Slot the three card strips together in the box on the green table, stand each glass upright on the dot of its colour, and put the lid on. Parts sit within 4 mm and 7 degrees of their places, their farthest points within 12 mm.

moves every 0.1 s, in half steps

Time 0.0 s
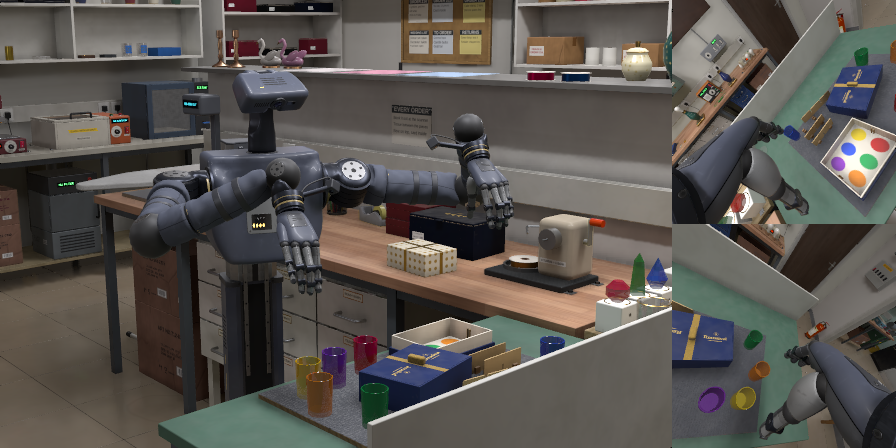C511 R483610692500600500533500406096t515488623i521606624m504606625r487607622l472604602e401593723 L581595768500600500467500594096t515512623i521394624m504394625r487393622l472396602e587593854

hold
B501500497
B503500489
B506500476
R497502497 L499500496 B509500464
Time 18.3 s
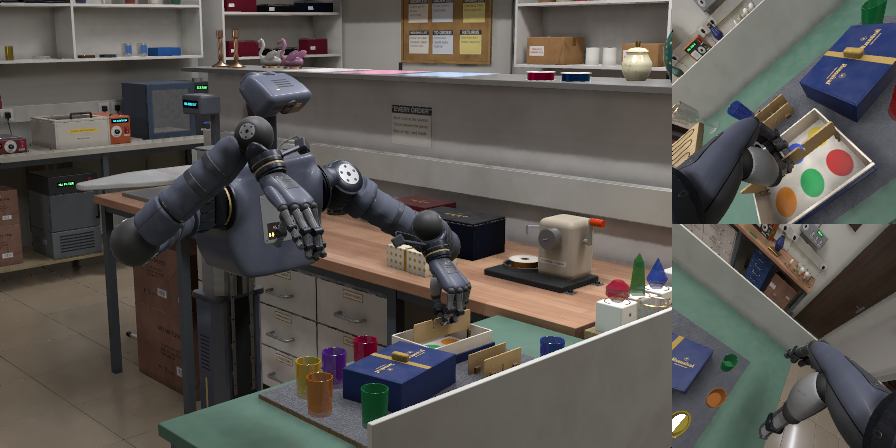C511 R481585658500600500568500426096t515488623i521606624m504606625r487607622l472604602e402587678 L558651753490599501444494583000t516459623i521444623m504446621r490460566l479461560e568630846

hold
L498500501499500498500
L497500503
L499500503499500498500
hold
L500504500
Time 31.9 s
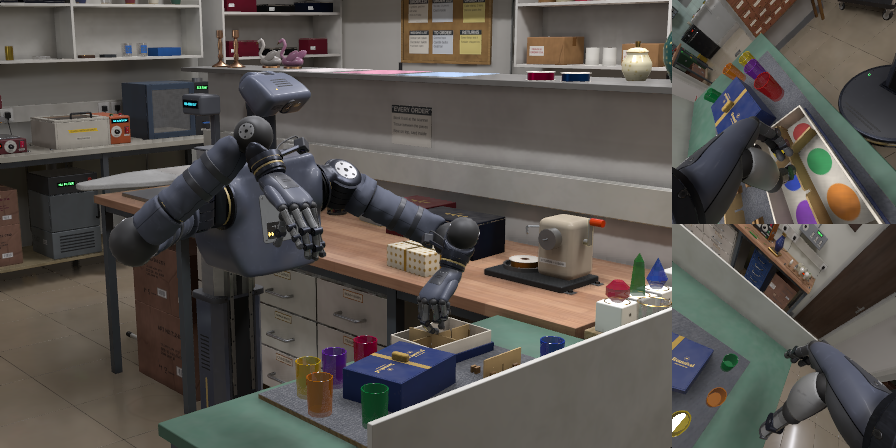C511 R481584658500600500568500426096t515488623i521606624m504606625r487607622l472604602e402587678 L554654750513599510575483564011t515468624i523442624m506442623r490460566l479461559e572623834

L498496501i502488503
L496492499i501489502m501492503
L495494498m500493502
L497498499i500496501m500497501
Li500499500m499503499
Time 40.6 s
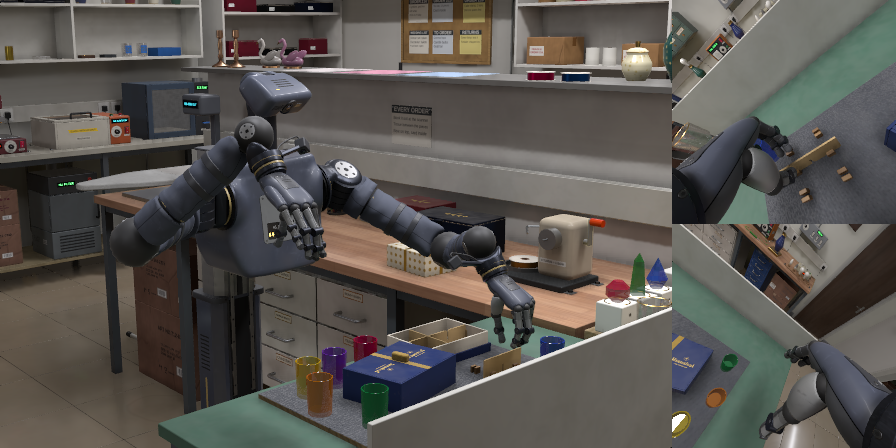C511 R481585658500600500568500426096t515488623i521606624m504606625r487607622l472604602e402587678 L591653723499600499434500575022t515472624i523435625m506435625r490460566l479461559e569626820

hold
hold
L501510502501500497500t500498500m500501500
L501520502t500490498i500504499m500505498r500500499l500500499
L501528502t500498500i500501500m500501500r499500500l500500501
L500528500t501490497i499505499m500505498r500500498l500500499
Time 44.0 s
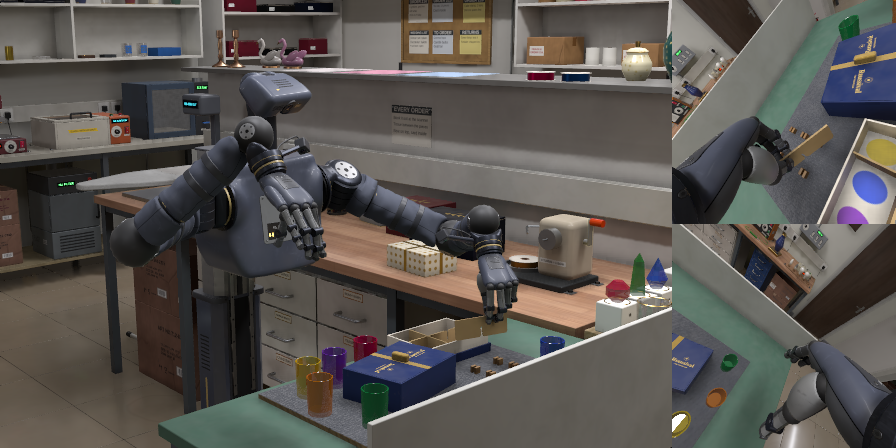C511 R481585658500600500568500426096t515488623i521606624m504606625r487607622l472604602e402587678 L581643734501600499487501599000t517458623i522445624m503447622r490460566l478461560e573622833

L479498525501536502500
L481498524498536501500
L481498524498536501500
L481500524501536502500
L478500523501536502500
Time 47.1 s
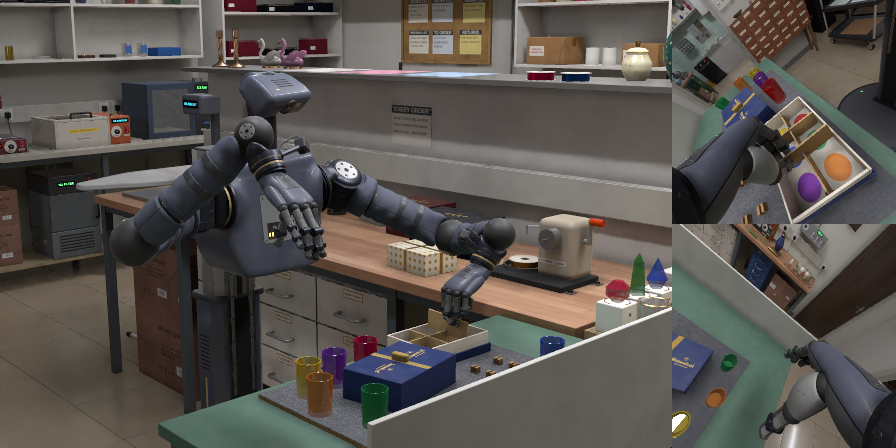C511 R481585658500600500568500426096t515488623i521606624m504606625r487607622l472604602e402587678 L565652753497600505583500556000t517458623i522445624m503447622r490460566l478461560e573622835

L499518503
L501518502
L498518501
L498514501
L499510503
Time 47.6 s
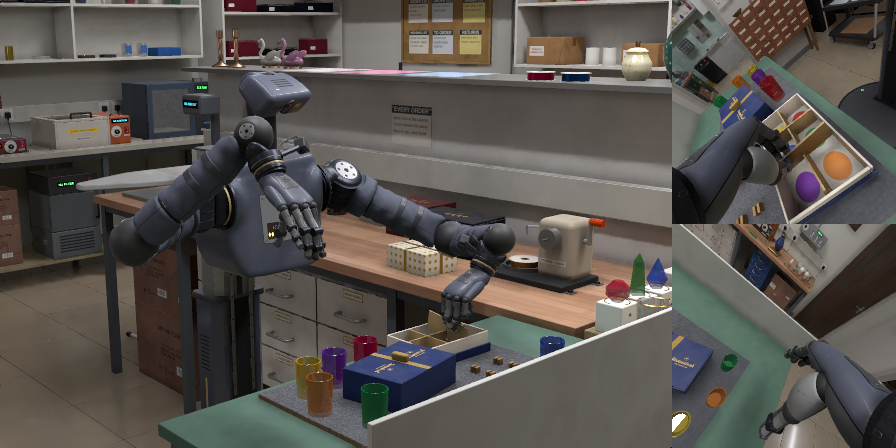C511 R481584658500600500568500426096t515488623i521606624m504606625r487607622l472604602e402587678 L565654753497600505583500556000t517458623i522445624m503447622r490460566l478461560e572623836

hold
hold
L499506503497500497500
L497504503494500494500
L497500503490500491500
L498496505488502490500
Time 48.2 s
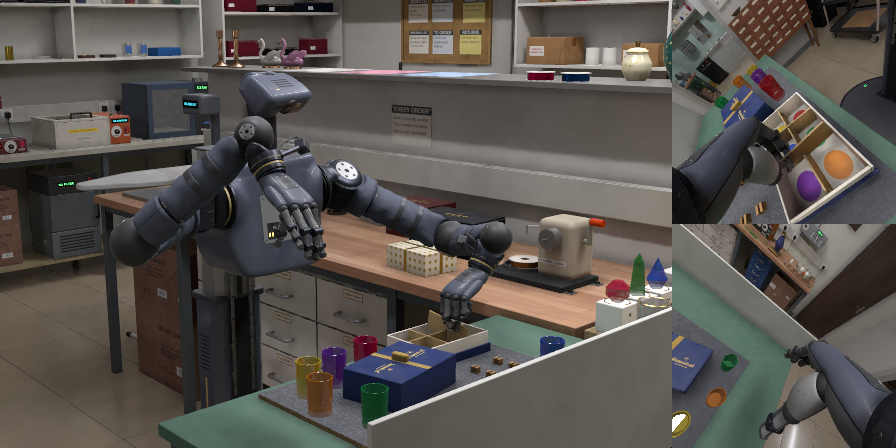C511 R481585658500600500568500426096t515488623i521606624m504606625r487607622l472604602e402587678 L565654753501600501583499556000t517458623i522445624m503447622r490460566l478461560e572623838

L497496503490502491500
L497494503493500492500
hold
L500498500497500499500
hold
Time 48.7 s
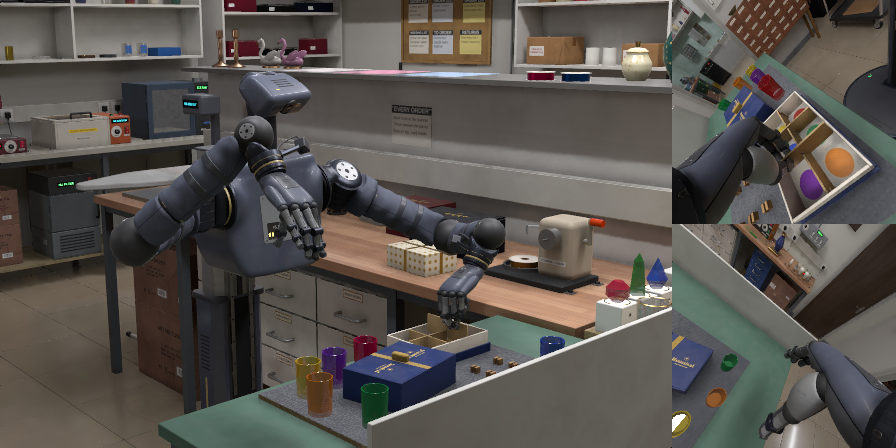C511 R481584658500600500568500426096t515488623i521606624m504606625r487607622l472604602e402587678 L565653753506600495583498556000t517458623i522445624m504447622r490460566l478461560e572623841

hold
L500504500
L500510500
L500514500500502500500
L500514500
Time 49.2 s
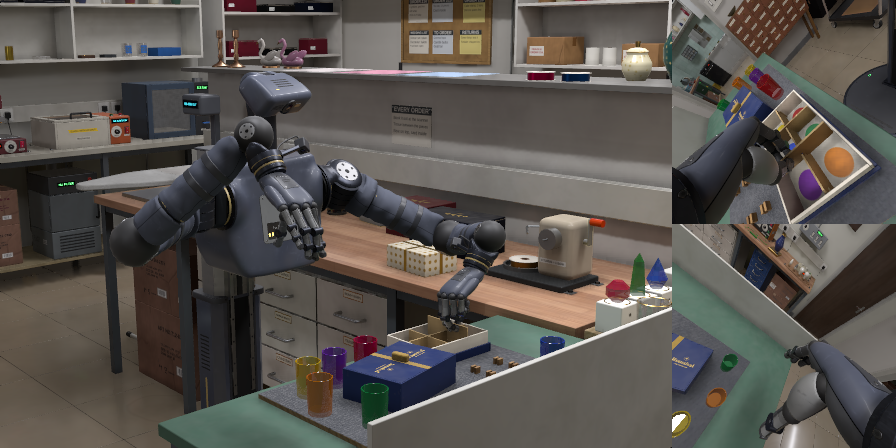C511 R481585658500600500568500426096t515488623i521606624m504606625r487607622l472604602e402587678 L565655753506600495583498555000t517458623i522445624m504447622r490460566l478461560e572623841

L500514500500502500500
L500514500
L500510500
hold
hold
hold
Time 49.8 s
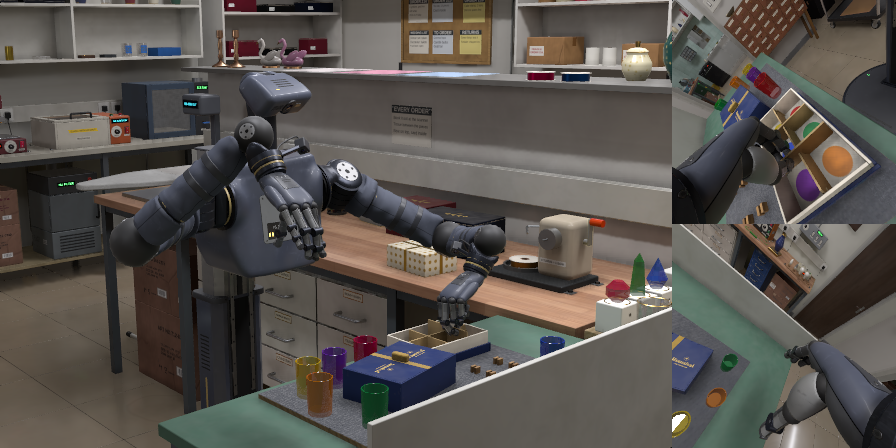C511 R481585658500600500568500426096t515488623i521606624m504606625r487607622l472604602e402587678 L565657753506600495584498555000t517458623i522445624m504447622r490460566l478461560e572624841

L500506500
L500512500
L500516500
L500516500
L499516503
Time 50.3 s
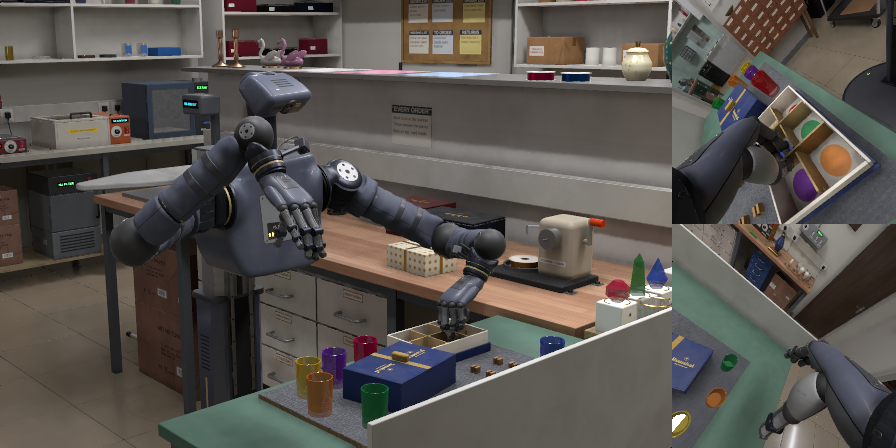C511 R481585658500600500568500426096t515488623i521606624m504606625r487607622l472604602e402587678 L565660753506600495584498555000t517458623i522445624m504447622r490460566l478461560e571625841

L499516503
L501514502500502500500
hold
L500512500501500502500
hold
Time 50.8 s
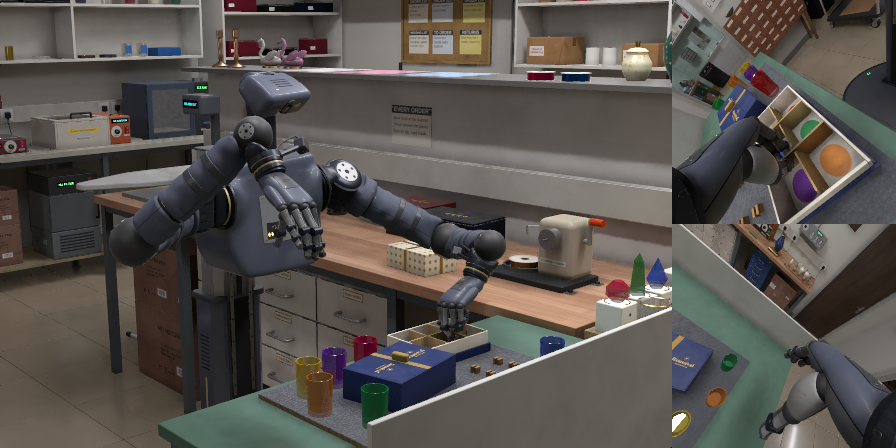C511 R481585658500600500568500426096t515488623i521606624m504606625r487607622l472604602e402587678 L565660753505600494584499554000t517458623i522445624m504447622r490460566l478461560e571625842

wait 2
L500508500t502485494i499507497m501505497
L500502500t501495498i500503499m500502499
Lt500501500i500499500m500499500
L500500500t500502500i500498500m499498500
L501490502t500503500i500497500m500497500
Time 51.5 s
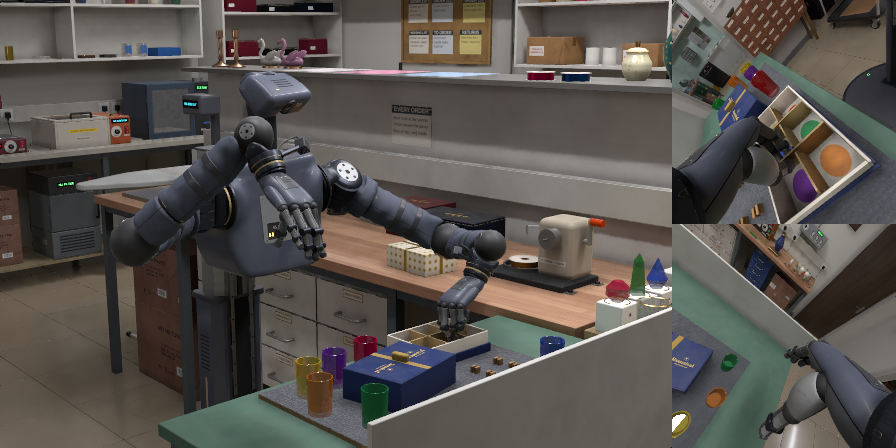C511 R481585658500600500568500426096t515488623i521606624m504606625r487607622l472604602e402587678 L565660753505600494584499554001t517460624i522444624m503446622r490460566l478461560e571625842

L498476501t500504500i500496500m499496500
L493454492500498500500t499515500i501486501m500485502
L482442479500494500500t499523500i501478501m501477503
L460446455500486500500t499529500i501473501m502474503
L441460436503480501500t499526501i501476501m503474502
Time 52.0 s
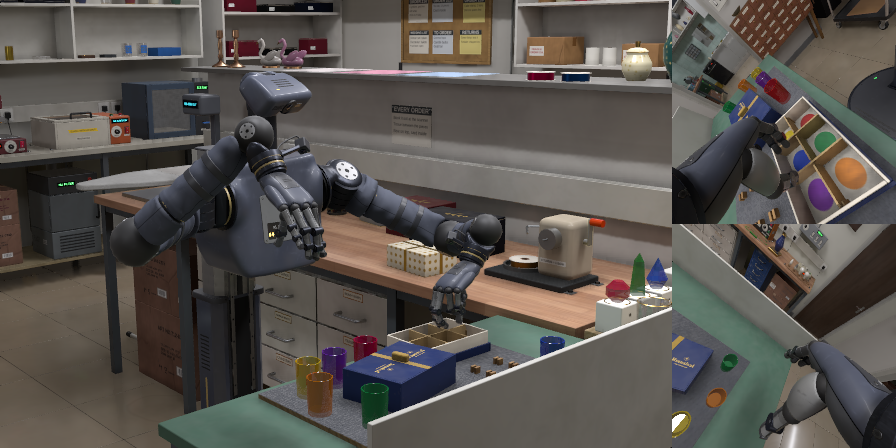C511 R481584658500600500568500426096t515488623i521606624m504606625r487607622l472604602e402587678 L561649749505600495581499559045t516482624i523422625m504423625r490460566l478461560e572623837

L433472424503478501500t499517500i501486500m502485500
L432480422501476502500
L430486423501476502500m501498500
L428490424501476502500
L430492423499474503500
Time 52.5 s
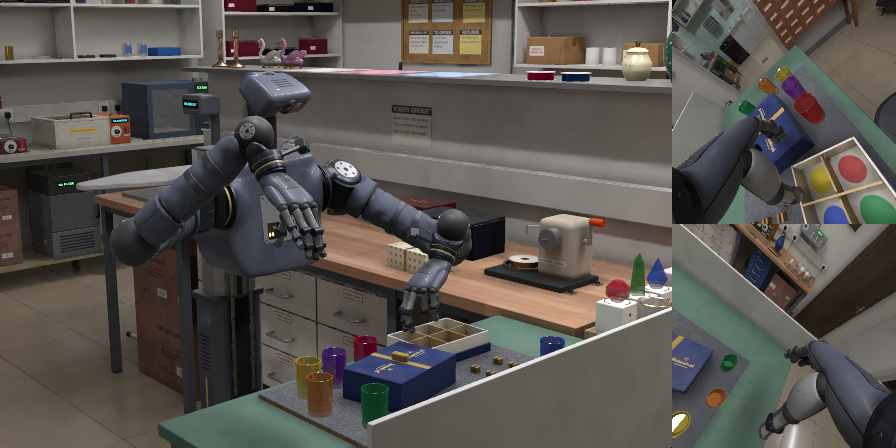C511 R481585658500600500568500426096t515488623i521606624m504606625r487607622l472604602e402587678 L542644728505600498567498575076t515499624i524408625m506407625r490460566l478461560e569625817

L430496423499474503500
L429498421501476502500
L430498423501476502500
L430498423498476501500
L431500425498476501500
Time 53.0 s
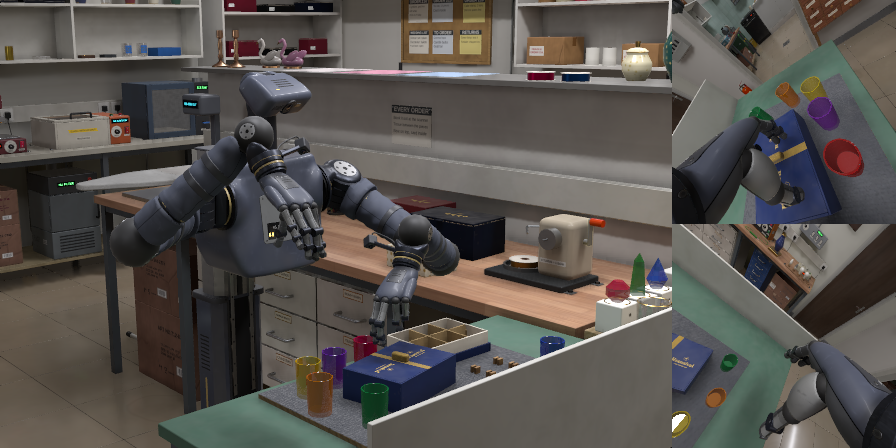C511 R481585658500600500568500426096t515488623i521606624m504606625r487607622l472604602e402587678 L524643708503600499548499588077t515499624i524408625m506407626r490460566l478461560e560625797

L431500425499476503500
L433500424501476502500
L433502426501476502500
L434502428498478501500e445480437
L434502428498478501500e455458440
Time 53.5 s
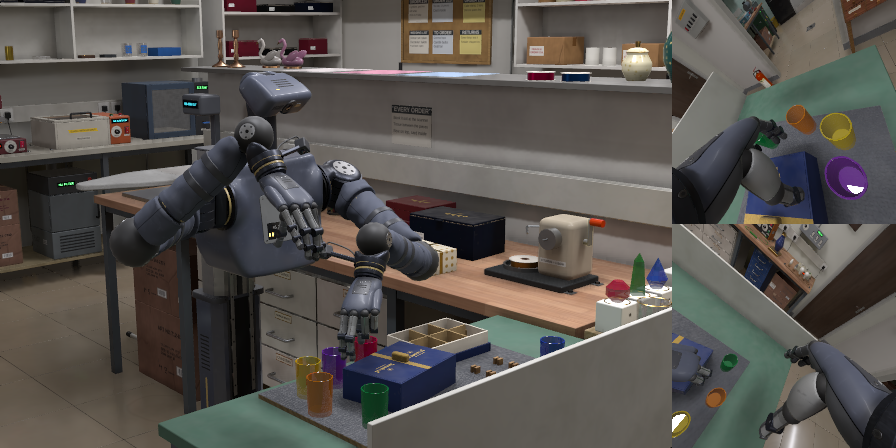C511 R481585657500600500568500426096t515488623i521606624m504606625r487607622l472604602e402587678 L505644688501600501528499596077t515499624i524408625m506407626r490460566l478461560e545622778

L436502429499478503500e461440439
L440504434499478503500e459438445
L447506440498480501500e455444452
L464510458498486501500e463464467
L481512477498492501500e479480482
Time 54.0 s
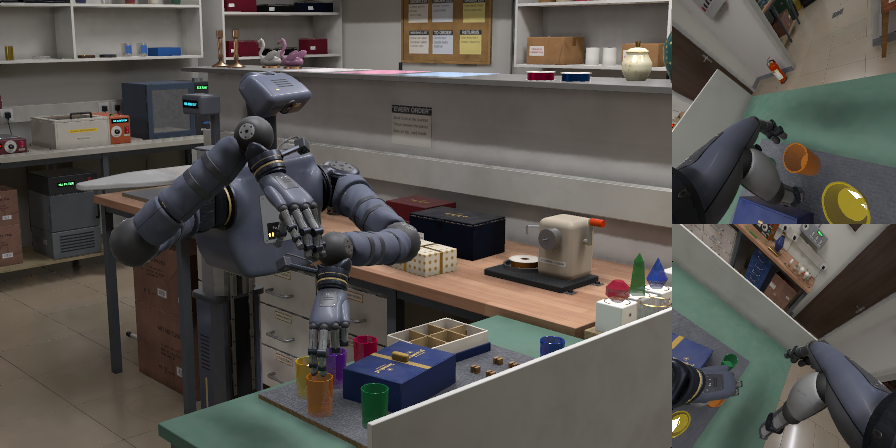C511 R481585657500600500568500426096t515488623i521606624m504606625r487607622l472604602e402587678 L490645671500600500510500599077t515499624i524408625m506407626r490460566l478461560e534608764

L493508492
L499502498
hold
hold
L502510499t500494500i500505500m500504500
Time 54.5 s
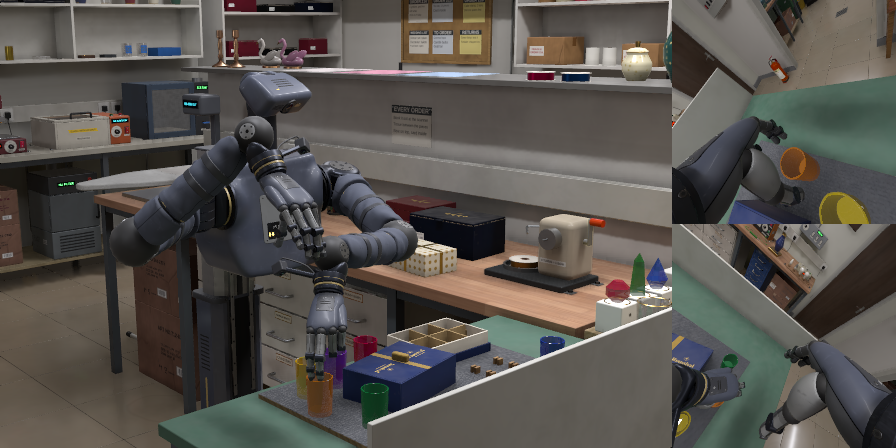C511 R481585658500600500568500426096t515488623i521606624m504606625r487607622l472604602e402587678 L489646670500600500509500600077t515499624i524408625m506407626r490460566l478461560e533607764

L502520499i500506500m500505500e502498499
L502526499t500494500i500506500e506490500
L502526499500498500500t500495500i500506500m500505500e506486498
L502526499t500495500i500506500m500505500e501494497
L500522500t500495500i500506500m500505500e503496501
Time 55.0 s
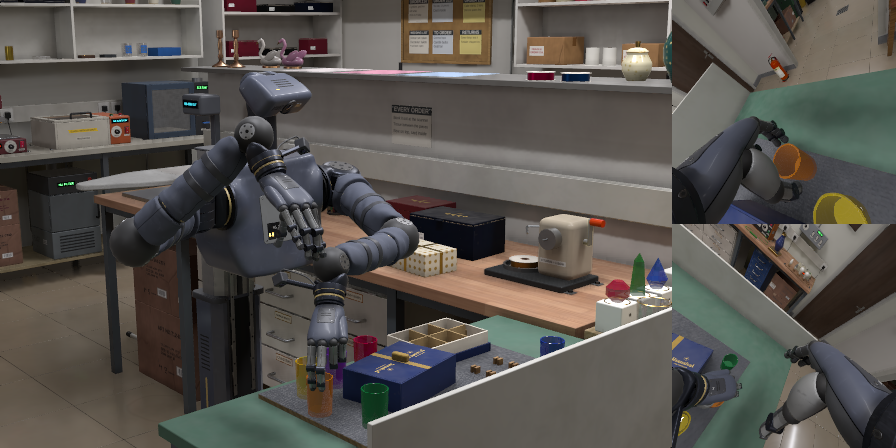C511 R481585658500600500568500426096t515488623i521606624m504606625r487607622l472604602e402587678 L490653670500600500508500600060t515491624i524417625m506414626r490460566l478461560e533606763

Lt500495500i500505500m500505500
Lt500496500i500505500m500505500
Lt500496500i500505500m500505500
Lt500496500i500505500m500505500
Lt500496500i500499500m500505500
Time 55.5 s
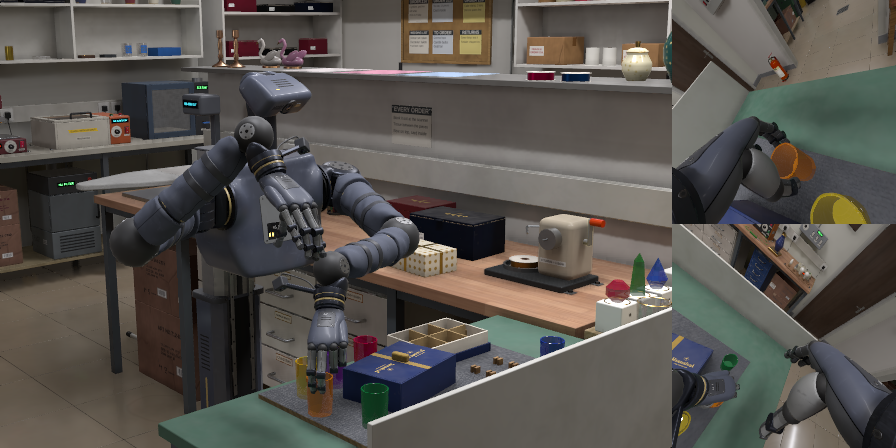C511 R481585658500600500568500426096t515488623i521606624m504606625r487607622l472604602e402587678 L490654670500600500508500600048t515486624i524423625m506422626r490460566l478461560e534605763

Lt500501500i500499500m500506500
Lt501500500i500501500m500501500
Lt500495500i500504500m500502499r500500499l501500499
Lt500489499i499506499m500503498r500500497l501500497
Lt500487498i499506499m500505498
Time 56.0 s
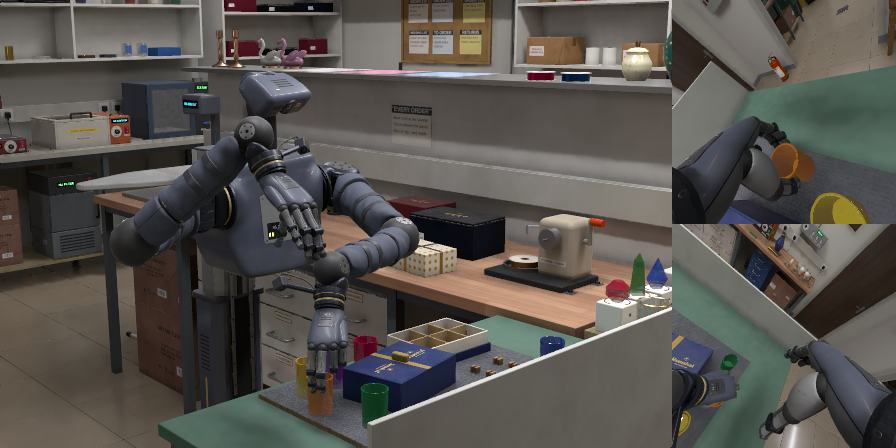C511 R481585658500600500568500426096t515488623i521606624m504606625r487607622l472604602e402587678 L490654670500600500508500600045t515485624i524424625m506424625r490460565l479461558e534605763

Lr500500497
L500498500t501488498i500506499m500506499r500500497l501500497
L500482500t501488499r500500497e502480495
L501462502r500500497e508460493
L507442508r500500497l500500498e518452498
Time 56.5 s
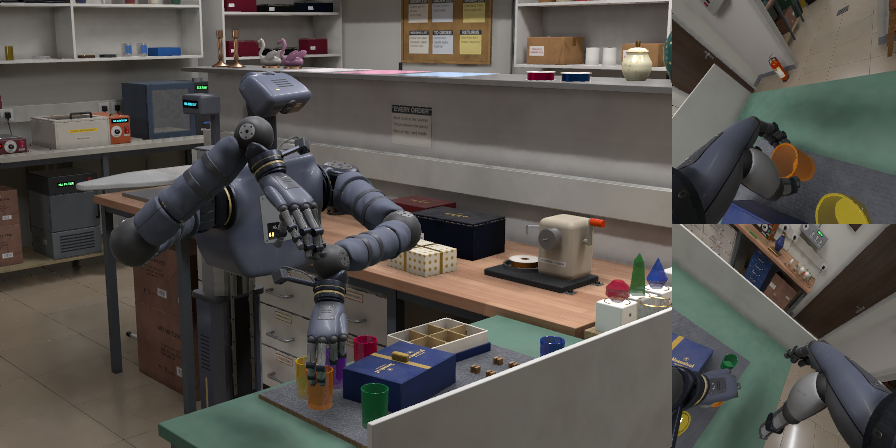C511 R481585657500600500568500426096t515488623i521606624m504606625r487607622l472604602e402587678 L490649670500600500508500600045t515484624i524424625m506424625r490460561l479461555e534601763

L514430521
L530432542r500499497l500499498
L548442563e571488543
L560456578
L563470586r499499499l500499499
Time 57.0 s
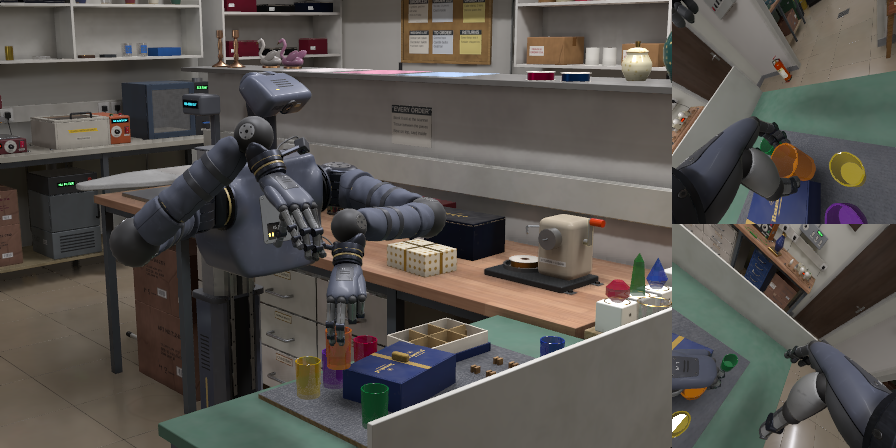C511 R481585657500600500568500426096t515488623i521606624m504606625r487607622l472604602e402587678 L499635682500600499508501600045t515484624i524424625m506424625r490459558l479460552e549595771

L563480588
L563486588
L563490588r500499499l500499499e564498579
L563492588e560496585
L563494588e556496592
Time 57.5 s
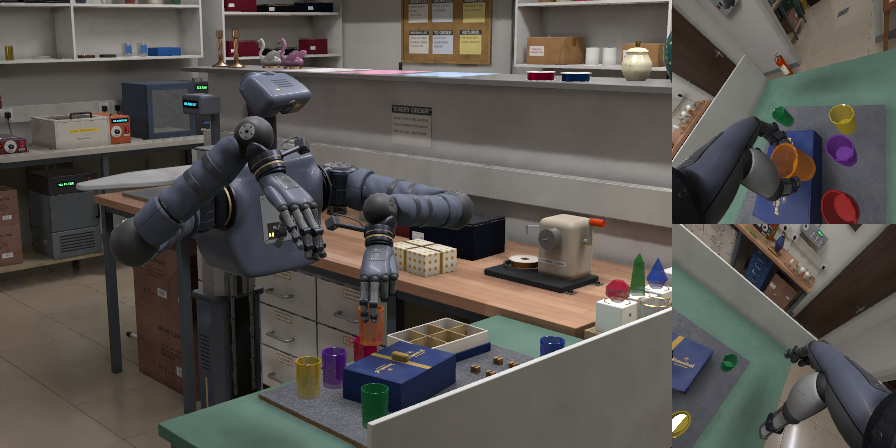C511 R481585657500600500568500426096t515488623i521606624m504606625r487607622l472604602e402587678 L517631707500600499508501600045t515484624i524424625m506424625r490458556l478458551e568595792

L566498589
L566500589
L563500588
L563500586
L563502586
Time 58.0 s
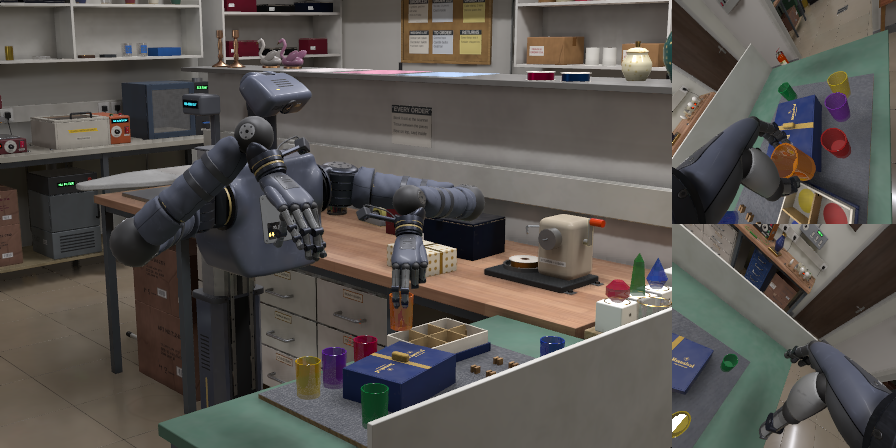C511 R481585658500600500568500426096t515488623i521606624m504606625r487607622l472604602e402587678 L534631731500600499508501600045t515484624i524424625m506424625r490458556l478458551e579596819

L560502585
L560504585
L559506583e497486610
L559508581
L558510579
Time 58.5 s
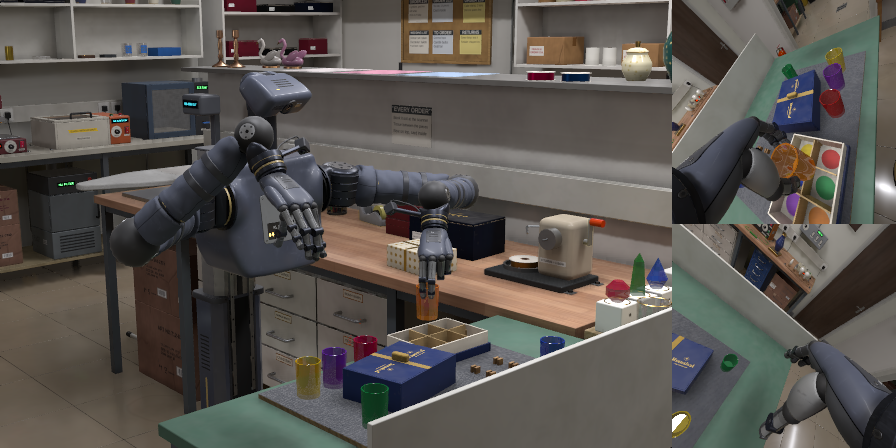C511 R481585658500600500568500426096t515488623i521606624m504606625r487607622l472604602e402587678 L550632753500600499508501600045t515484624i524424625m506424625r490458556l478458551e580594850

L558512579
L552518575
L546524564
L532528542
L516526520503500501500
